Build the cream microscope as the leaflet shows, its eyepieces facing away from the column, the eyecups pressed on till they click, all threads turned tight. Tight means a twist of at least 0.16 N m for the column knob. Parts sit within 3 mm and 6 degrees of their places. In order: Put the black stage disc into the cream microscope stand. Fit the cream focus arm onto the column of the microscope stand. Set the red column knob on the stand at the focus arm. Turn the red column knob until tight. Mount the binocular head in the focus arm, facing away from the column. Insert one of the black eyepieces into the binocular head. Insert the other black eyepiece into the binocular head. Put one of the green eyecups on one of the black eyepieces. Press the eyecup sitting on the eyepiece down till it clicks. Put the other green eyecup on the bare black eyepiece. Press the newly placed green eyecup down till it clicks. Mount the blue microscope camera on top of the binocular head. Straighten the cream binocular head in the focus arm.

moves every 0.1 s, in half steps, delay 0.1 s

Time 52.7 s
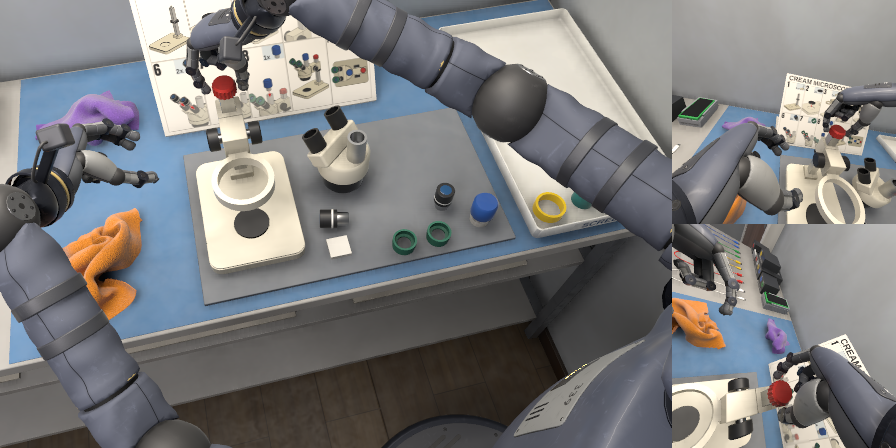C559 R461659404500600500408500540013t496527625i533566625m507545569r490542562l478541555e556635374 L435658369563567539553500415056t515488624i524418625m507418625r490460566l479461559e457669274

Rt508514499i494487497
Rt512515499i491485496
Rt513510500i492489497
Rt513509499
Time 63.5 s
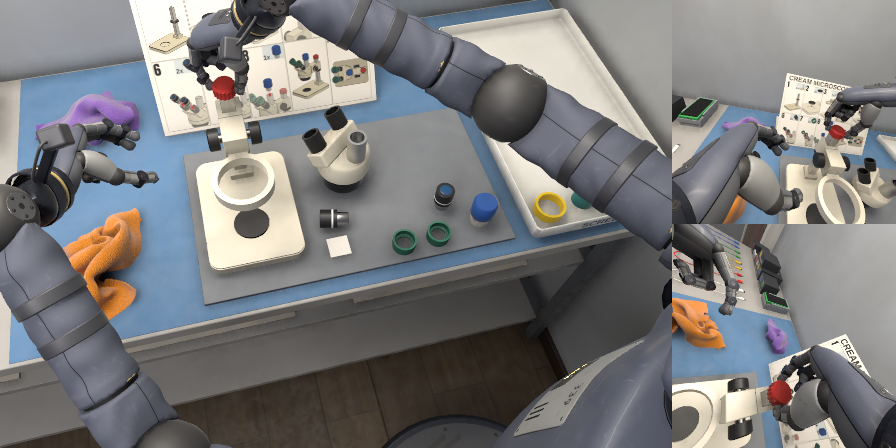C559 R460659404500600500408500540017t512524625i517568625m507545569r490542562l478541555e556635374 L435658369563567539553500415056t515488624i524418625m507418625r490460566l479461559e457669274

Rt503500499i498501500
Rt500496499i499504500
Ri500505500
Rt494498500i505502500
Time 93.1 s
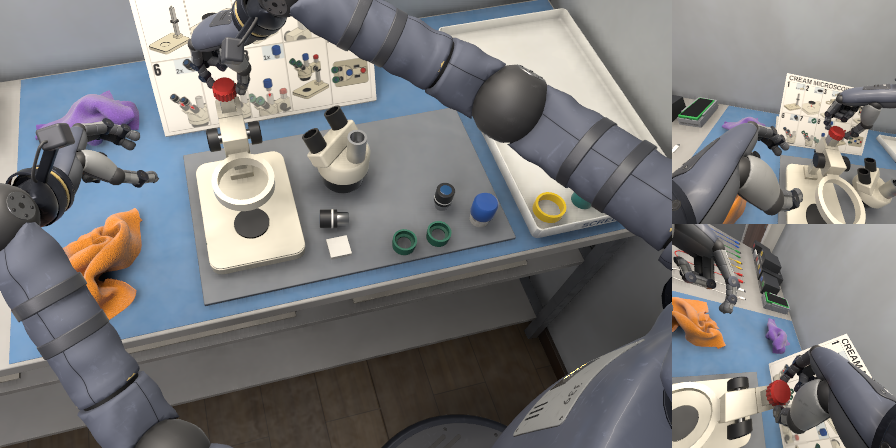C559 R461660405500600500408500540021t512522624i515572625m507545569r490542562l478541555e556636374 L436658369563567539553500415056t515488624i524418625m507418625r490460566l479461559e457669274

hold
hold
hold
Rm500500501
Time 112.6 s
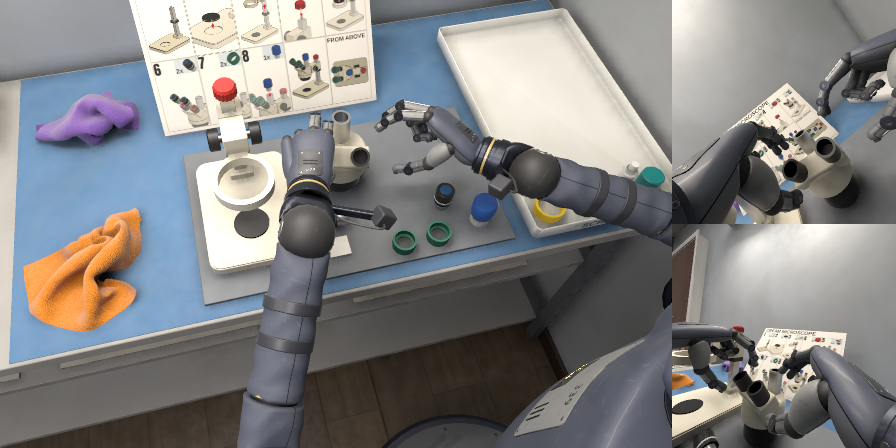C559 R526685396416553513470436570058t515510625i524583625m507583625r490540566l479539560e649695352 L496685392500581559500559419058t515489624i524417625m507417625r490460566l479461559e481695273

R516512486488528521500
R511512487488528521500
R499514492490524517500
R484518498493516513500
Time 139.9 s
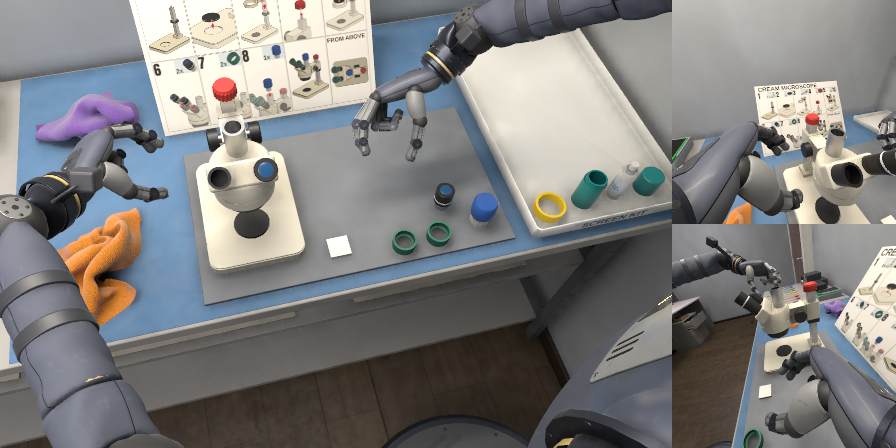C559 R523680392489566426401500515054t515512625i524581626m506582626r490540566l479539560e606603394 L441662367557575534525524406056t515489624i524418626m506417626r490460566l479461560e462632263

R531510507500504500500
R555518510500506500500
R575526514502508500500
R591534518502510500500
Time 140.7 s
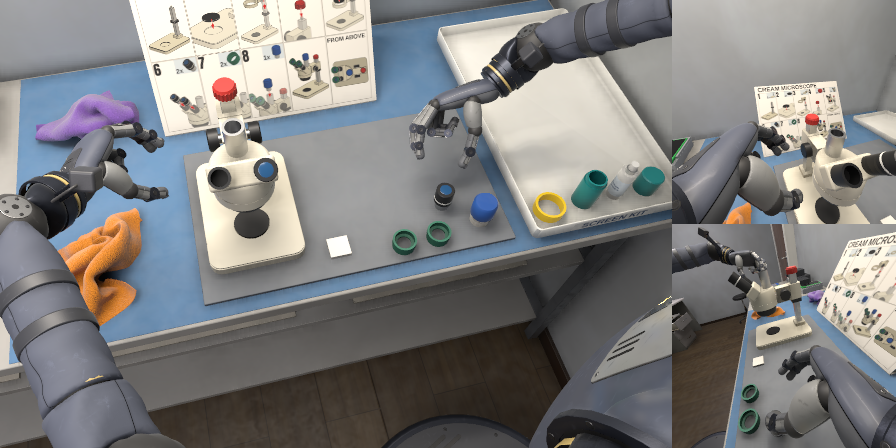C559 R549692396481567429403500526054t515512625i524581626m506582626r490540566l479539560e627607391 L441661367557575534525524406056t515489624i524418626m506417626r490460566l479461560e462632263

R511528493
R501514494
hold
hold
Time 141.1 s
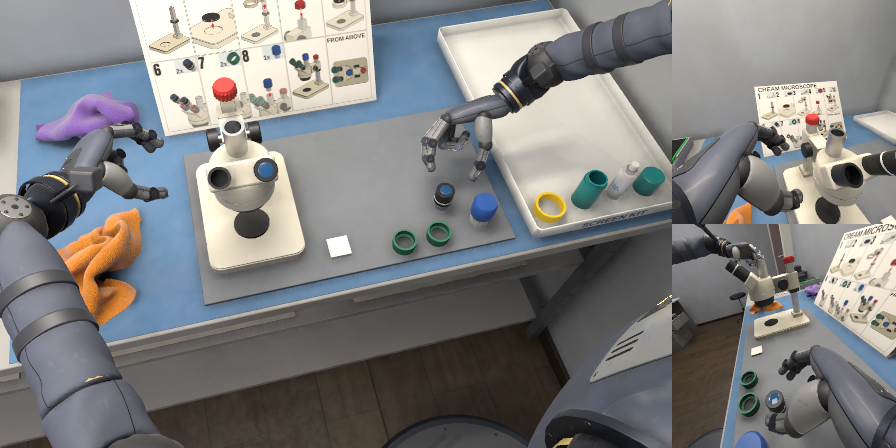C559 R552697395480567429404500527054t515512625i524581626m506582626r490540566l479539560e627610390 L440661367557575534525524406056t515489624i524418626m506417626r490460566l479461560e462632263

hold
hold
R498510496
R497520492
R496530485
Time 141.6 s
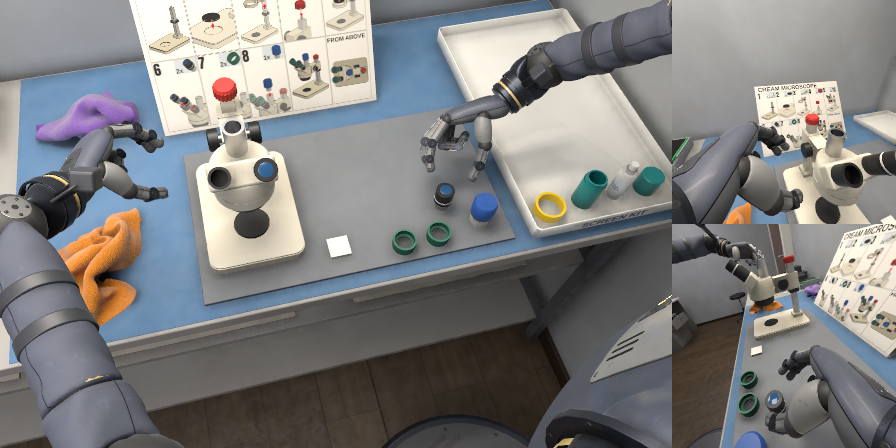C559 R552698395480567429404500527054t515512625i524581626m506582626r490540566l479539560e626611390 L441661367557575534525524406056t515489624i524418626m506417626r490460566l479461560e462632263

R494536483
R496534485
R497526490
R499516492
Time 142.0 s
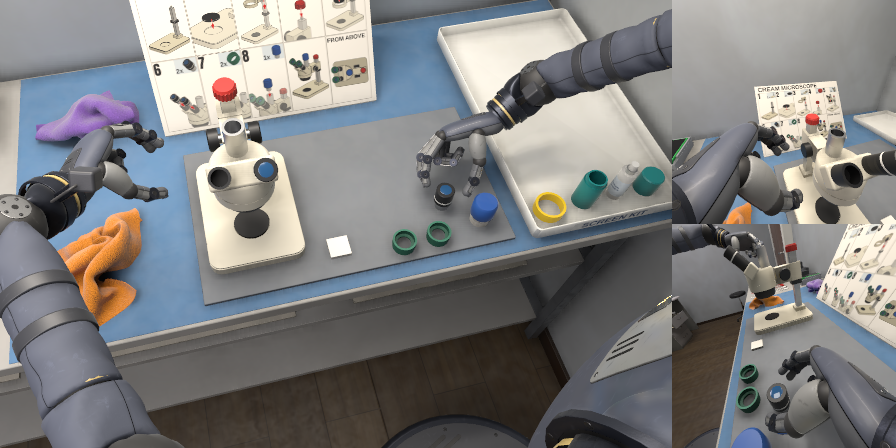C559 R551705392480567429404500527054t515512625i524581626m506582626r490540566l479539560e623616388 L440661367557575534525524406056t515489624i524418626m506417626r490460566l479461560e462632263

R498508496
hold
hold
hold
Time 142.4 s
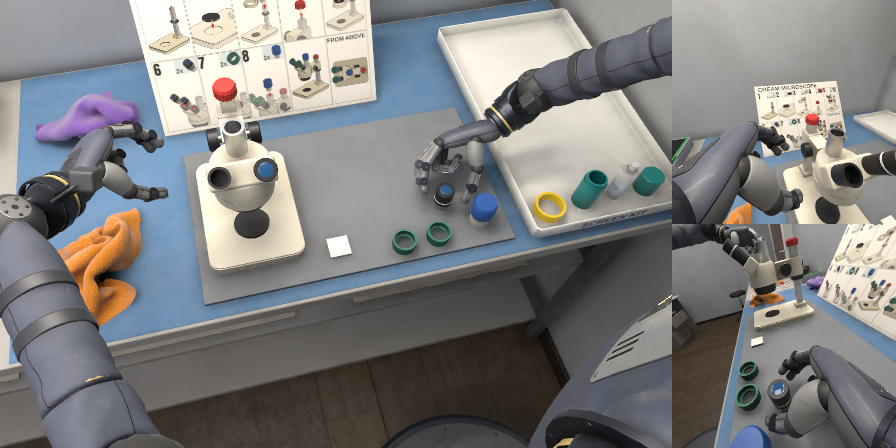C559 R550707391480567429404500527054t515512625i524581626m506582626r490540566l479539560e623617388 L440661367557575534525524406056t515489624i524418626m506417626r490460566l479461560e462632263

hold
Rt500504500i500496500m500495500
Rt500512500i500488500m500487500
Ri500488500m500487500
Rt500512500i500487500m500487500
Rt500511500i500488500m500489500
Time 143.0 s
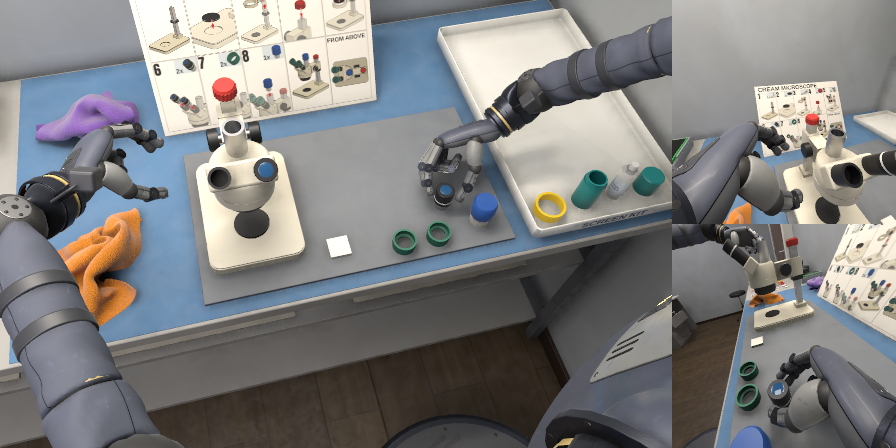C559 R550707391480567429404500527029t515524625i524568626m506568626r490540566l479539560e623617388 L441661367557575534525524406056t515489624i524418626m506417626r490460566l479461560e462632263

Rt500505500i500493500m500499500
Rt500506498i499498499m500497498
Rt501515495i498495497m500494496r500501498l500501498
Rt502521493i498491496m500490495r500500497l501500497
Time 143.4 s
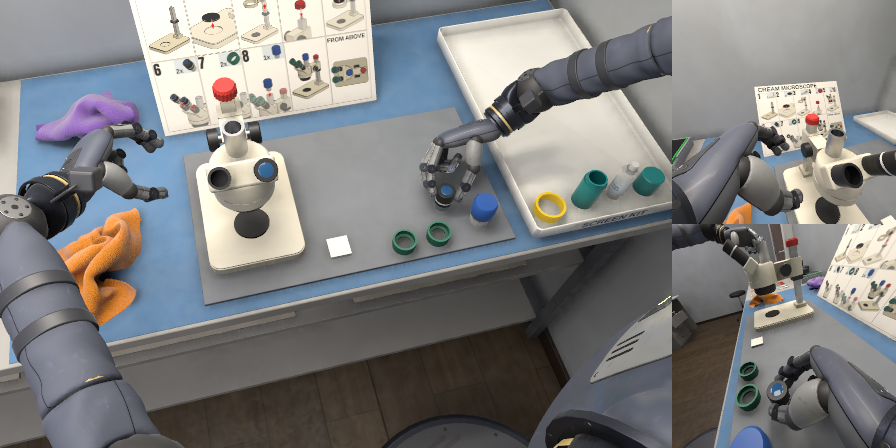C559 R550707391480567429404500527027t515524625i524566626m506566626r490540565l478539559e623617388 L441661367557575534525524406056t515489624i524418626m506417626r490460566l479461560e462632263

Rt502521494i499490497r500500497l501501497
Rt502521494i499489497m499490496r500500497l501501497
R500494498r500500497
R500488498r500500497l500500498
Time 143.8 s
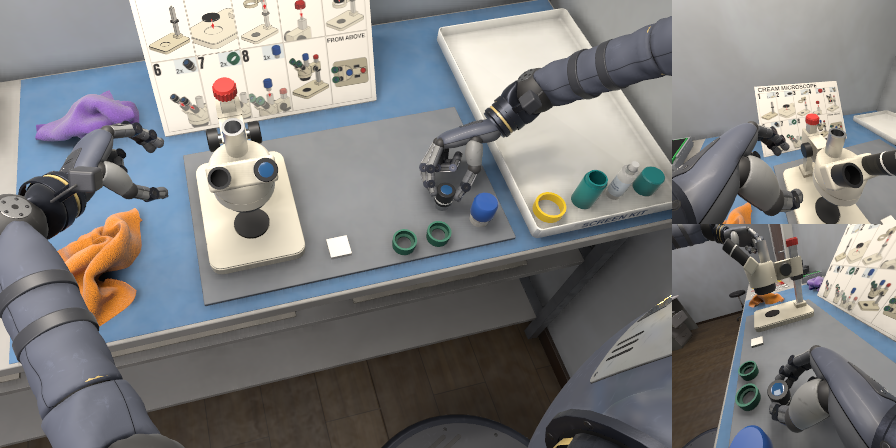C559 R550707391480567429404500527025t515525624i524566625m506565625r490540561l479540555e623617388 L440661367557575534525524406056t515489624i524418626m506417626r490460566l479461560e462632263

R498474500r500500497l500500498
R494460497
R479442490504504502500m500490497r500501497l500501498
R464434482508506505500
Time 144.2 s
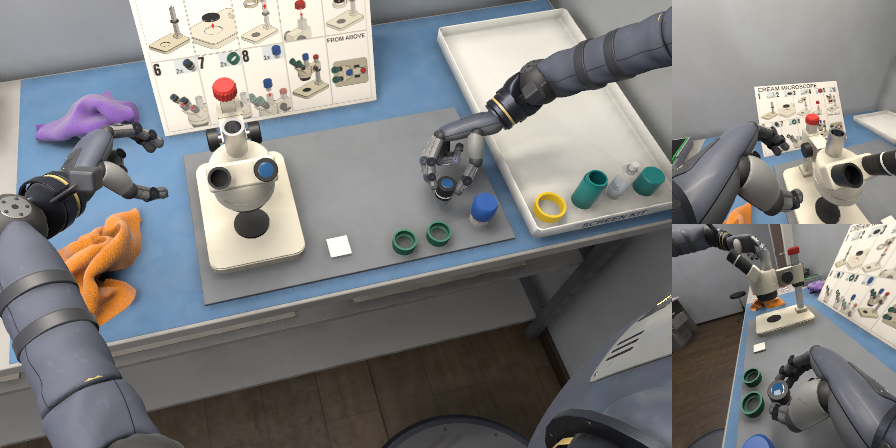C559 R548699390478568430404499529025t515525624i524566625m506565625r490541558l479541553e627611390 L440661368557575534525523406056t515489624i524418626m506417626r490460566l479461560e462632263

R447428472511510507500e521452510
R435428467513512507500r500501499l500501499
R429428464513512509500
R429430464513512509500
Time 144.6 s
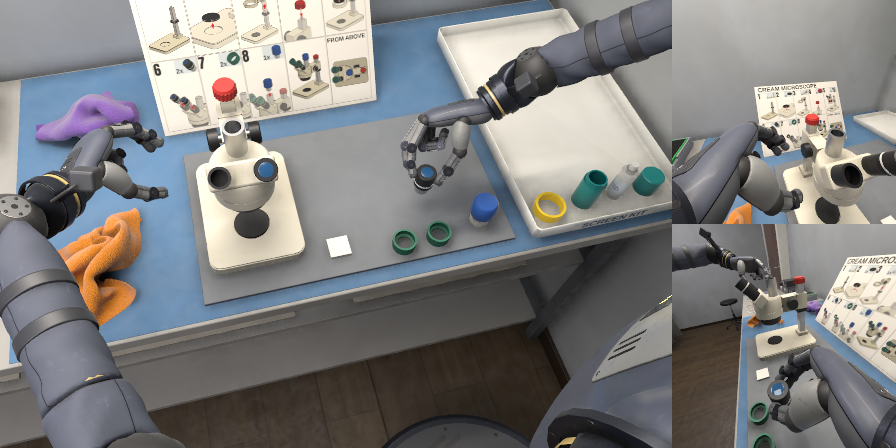C559 R534683384469573438407491536025t515525624i524565625m506565626r490542557l478542551e631602392 L440661367557575534525524406056t515489624i524418626m506417626r490460566l479461560e462632263

R429428464513514507500r499501499
R429428464515514508500
R429428464515512510500
R427428464513512509500
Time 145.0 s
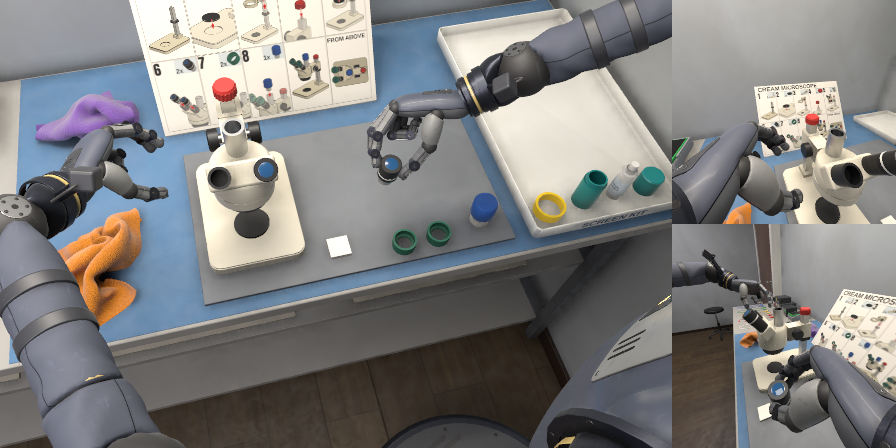C559 R518668376459577450412481543025t515525624i524565625m506565626r490542556l478542551e628597393 L441661367557575534525524406056t515489624i524418626m506417626r490460566l479461560e462632263

R427430464513514507500
R427430464515514508500
R429430464515512510500
R429430464515512510500e437484505
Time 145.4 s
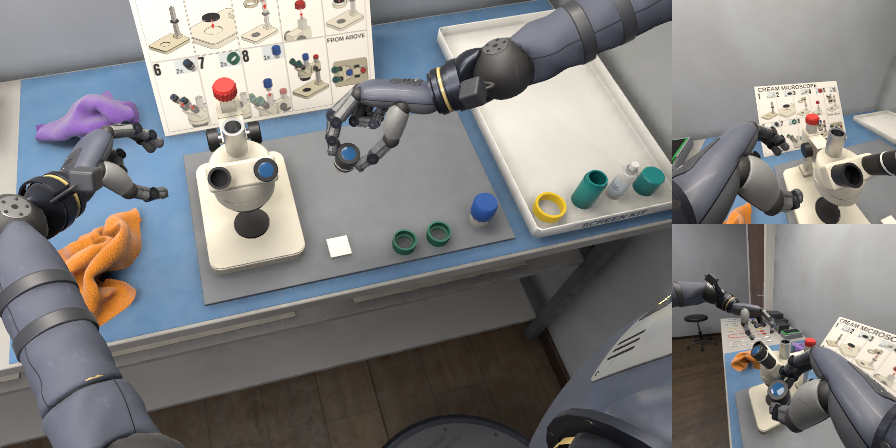C559 R502653369450578463418471549025t515525624i524565625m506565626r490542556l478542551e618594395 L440661367557575534525524406056t515489624i524418626m506417626r490460566l479461560e462632263

R429430464515514508500e427476504
R428434462513514507500e422480500
R426452462513514509500e416496493
R424474462515514510500e407512484
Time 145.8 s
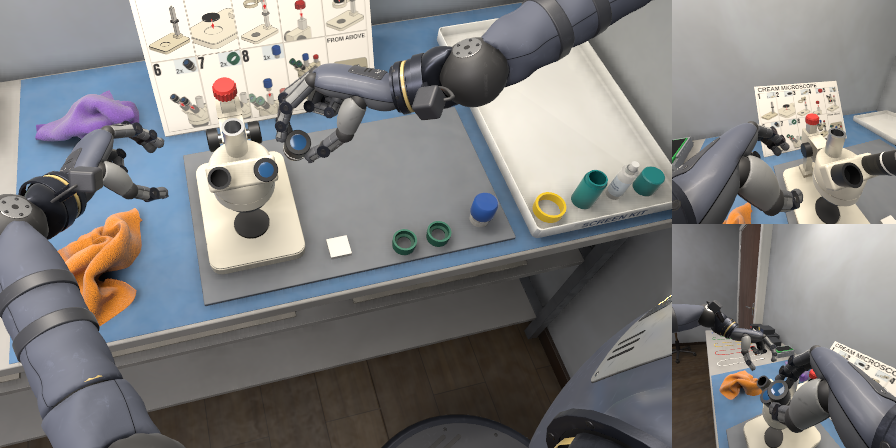C559 R486639362442578477425460553025t515525624i524565625m506565626r490542556l478542551e601590395 L440661367557575534525524406056t515489624i524418626m506417626r490460566l479461560e462632263

R424506462515514510500e408536476
R425532466515514508500e409552466
R436546477513512507500e427558464
R453546489509508507500e449550468
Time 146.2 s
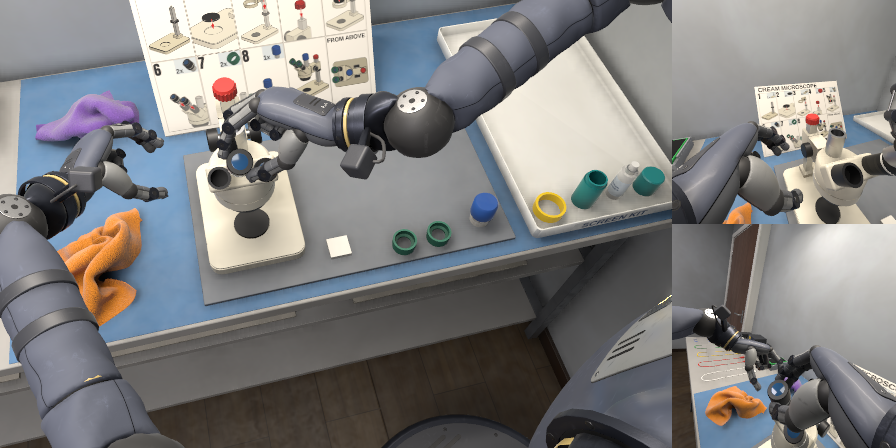C559 R470644356436577491433451555025t515525624i524565625m506565626r490542556l478542551e582599389 L440661367557575534525524406056t515489624i524418626m506417626r490460566l479461560e462632263

R474536501506504505500e472534479
R489522507e493520491
R499510506
R502504502
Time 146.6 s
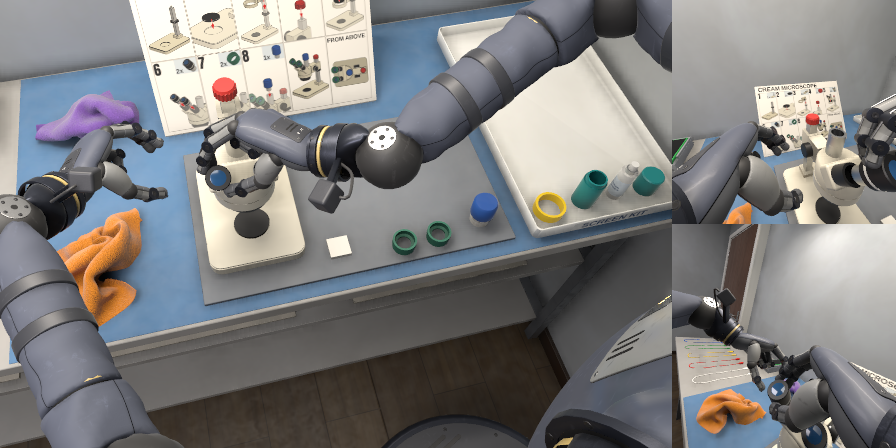C559 R466650356435576494435448555025t515525624i524565625m506565626r490542556l478542551e579604386 L441661367557575534525524406056t515489624i524418626m506417626r490460566l479461560e462632263

hold
hold
R500502500502502498500
R498504502504504498500
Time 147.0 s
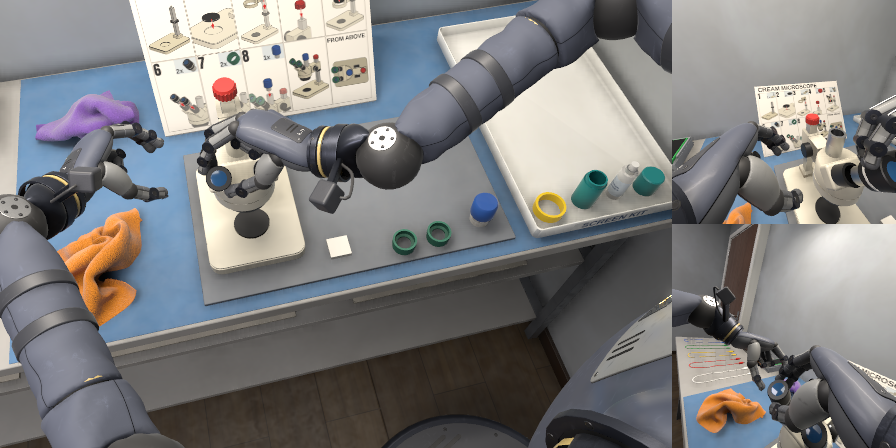C559 R466650356435576495435448555025t515525624i524565625m506565626r490542556l478542551e579604386 L440661367557575534525524406056t515489624i524418626m506417626r490460566l479461560e462632263

R496504504506504499500
R497506506506502497500
R497508506
R497508506
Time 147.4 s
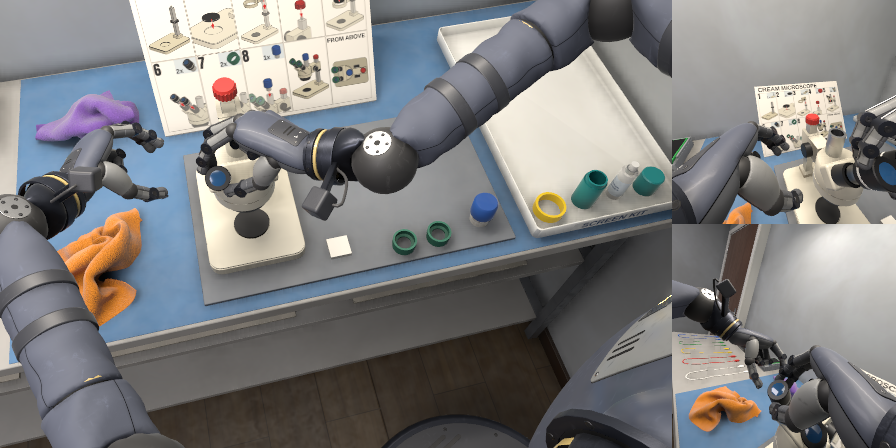C559 R465652358436577499435447554025t515525624i524565625m506565626r490542556l478542551e578605385 L440661367557575534525524406056t515489624i524418626m506417626r490460566l479461560e462632263

R499510506
R499510508
R499512510
R497512510
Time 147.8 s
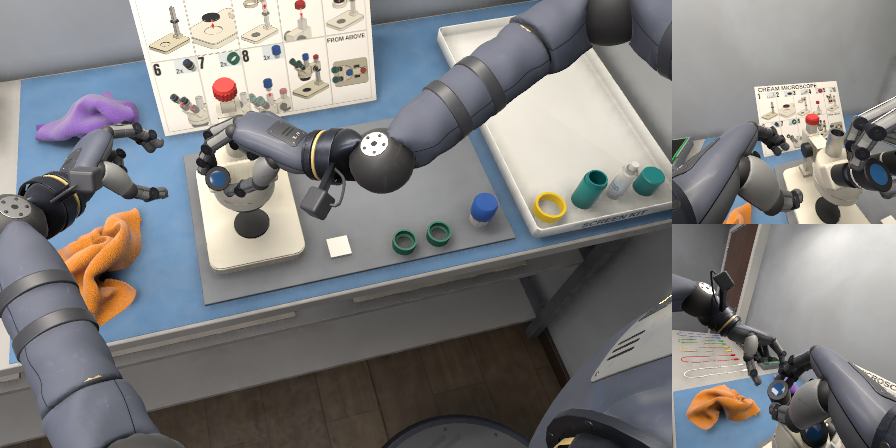C559 R465654359436577499435447554025t515525624i524565625m506565626r490542556l478542551e578606385 L440661367557575534525524406056t515489624i524418626m506417626r490460566l479461560e462632263

R499512508
R499508506
hold
hold
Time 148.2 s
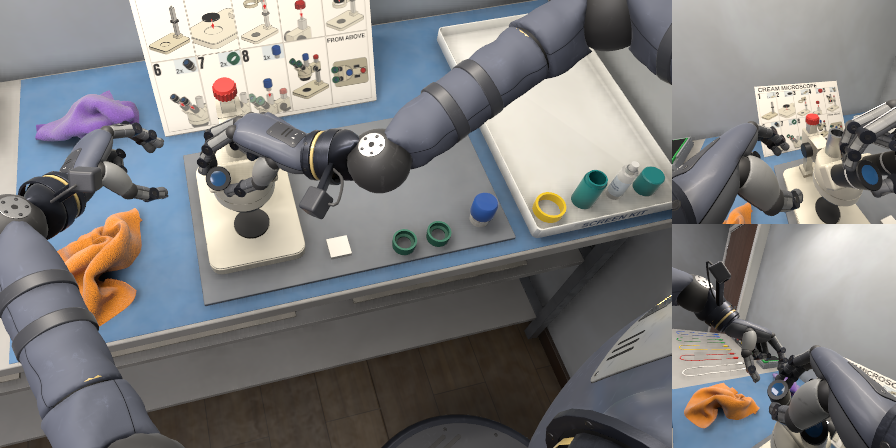C559 R464656361436577499435447554025t515525624i524565625m506565626r490542556l478542551e578607385 L441661367557575534525524406056t515489624i524418626m506417626r490460566l479461560e462632263

hold
Rt501516496i499492498m500493497
R502498500t500505499i500497499m500497499
R504494498t500499500i500501500m500501500e498490502
R506488497t500498500i500502500m500502500
R513476491t500497500i500504500m500503500
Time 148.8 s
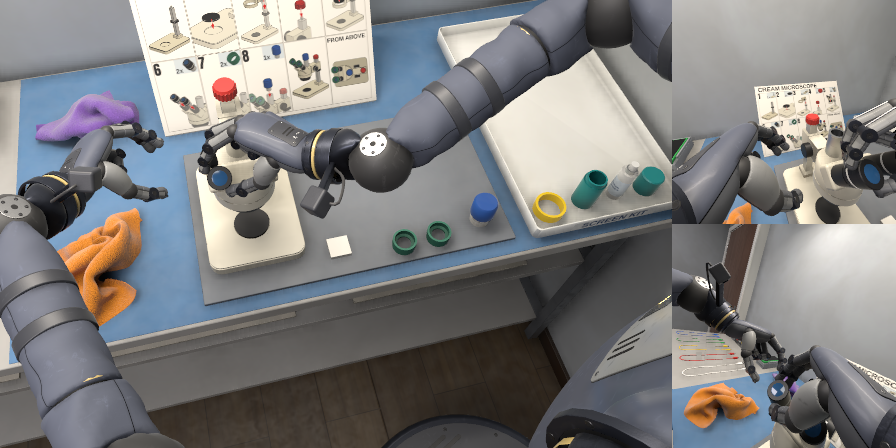C559 R465655360436577499435447554029t515523625i524567625m506567626r490542556l478542551e578606385 L440661368557575534525524406056t515489624i524418626m506417626r490460566l479461560e462632263

R523468490t500497500i500504500m500504500
R539468494496502498500t500490500i500512500m500513500r500500503l501498503
R556472500493502493500t500488500i500514500m500515500r500499504l500499503e538468524
R575484510487502489500t500491500r500498507l501498505e559466530
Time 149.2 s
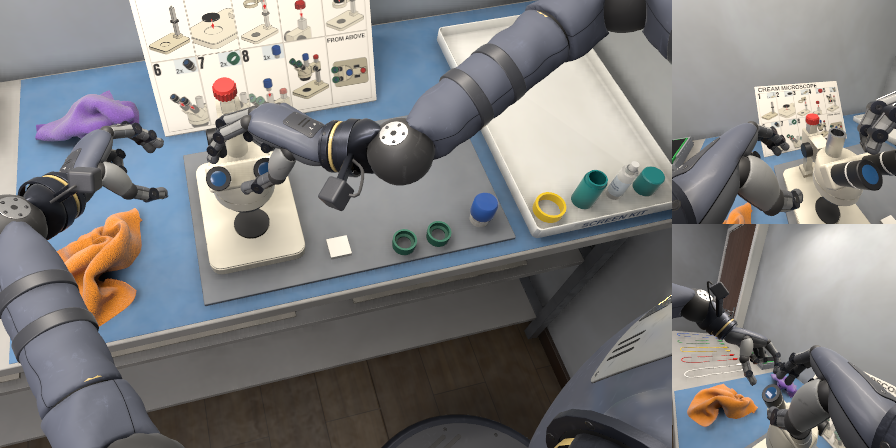C559 R473648359438578498434450556049t515514625i524578626m506579626r490542558l478541553e584601389 L440661367557575534525524406056t515489624i524418626m506417626r490460566l479461560e462632263

R590498520483502486500i499505500r500500504l500499503e577470530
R598508525481502486500r500500504l500500503e590472528
R598514527481502486500r500500502l500500502e588476519
R592526524481502486500r500500502e587484513
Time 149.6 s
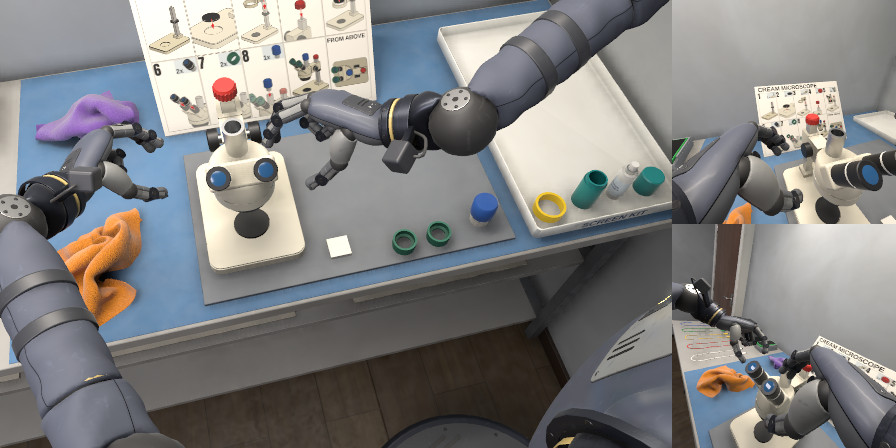C559 R494649363446583488431464563059t515510625i523583626m506584626r490541564l478540558e602595395 L441661367557575534525524406056t515489624i524418626m506417626r490460566l479461560e462632263

R584540521483502486500r500500502l501500501
R572558520485502486500l501500501
R567574517485502488500r500499501
R563582517487502491500l500499501e549526491
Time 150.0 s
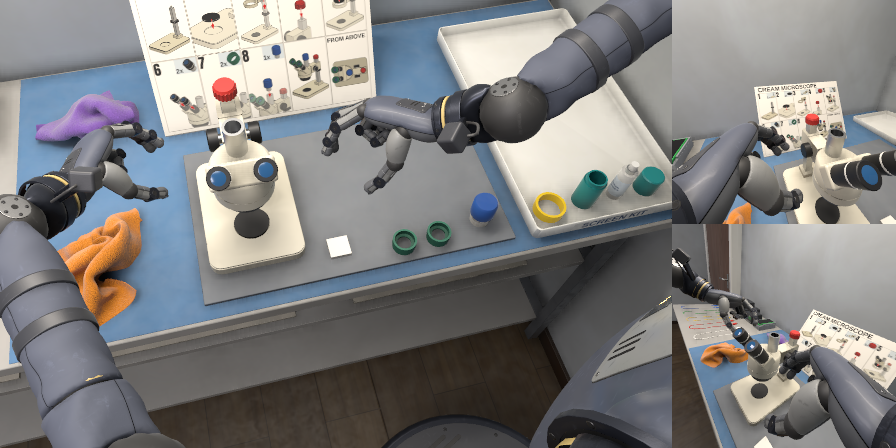C559 R511661367454586479430479568059t515510625i523583626m506584626r490541566l479540559e618597395 L440661367557575534525524406056t515489624i524418626m506417626r490460566l479461560e462632263

R561584517489502491500e543524491
R559584516489502491500e539526488
R559584516487502491500e537524488
R561586517489502491500
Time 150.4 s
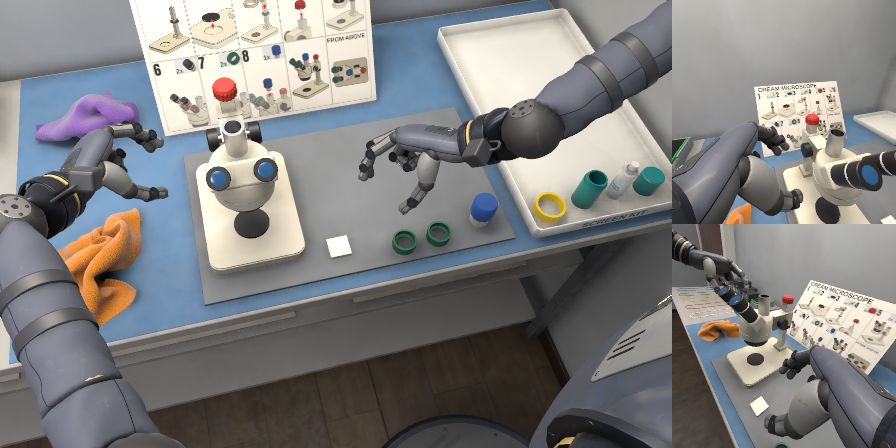C559 R524680370459587471430490570059t515510625i523583626m506584626r490540566l478539560e627603392 L440661367557575534525524406056t515489624i524418626m506417626r490460566l479461560e462632263

R557584514489502491500
R545580509491502491500
R532572505495502493500
R514554499496500498500
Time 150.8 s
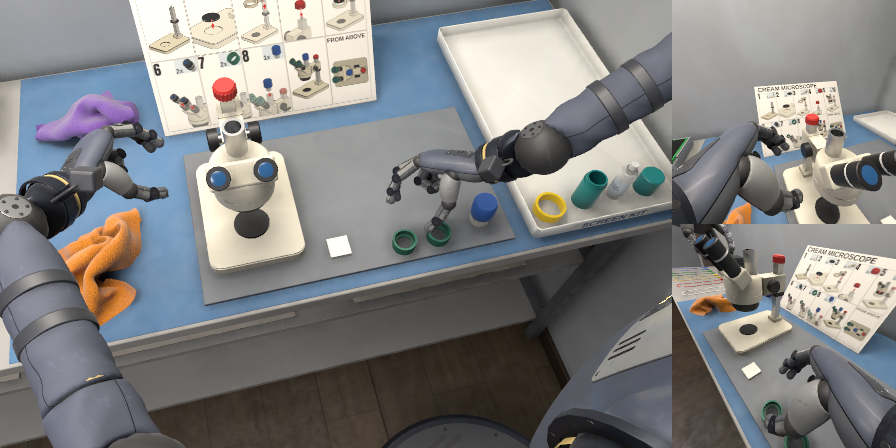C559 R535697372464587466430499572059t515510625i523583626m506584626r490540566l478539560e632610389 L441661367557575534525524406056t515489624i524418626m506417626r490460566l479461560e462632263

R502534498e492518495
R498516498e490508499
hold
hold
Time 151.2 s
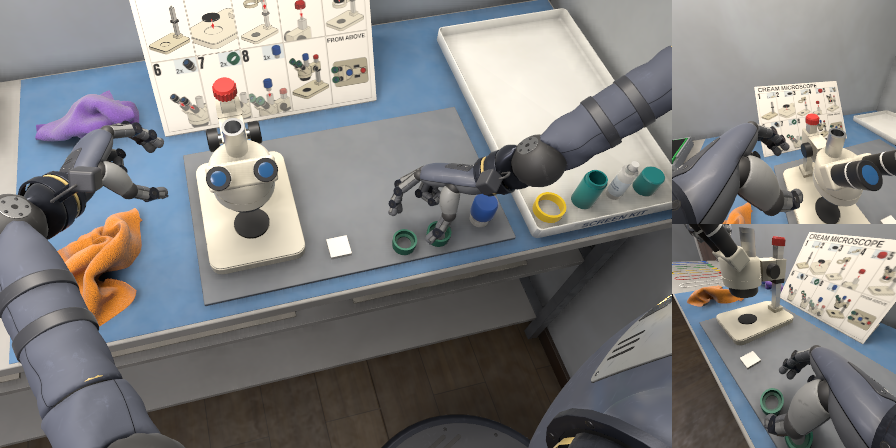C559 R535702372464587465430500572059t515510625i523583626m506584626r490540566l478539560e631613388 L440661367557575534525524406056t515489624i524418626m506417626r490460566l479461560e462632263

R502500500
R500502500
R498510498
R496522496500502498500
R495532493
R491536491
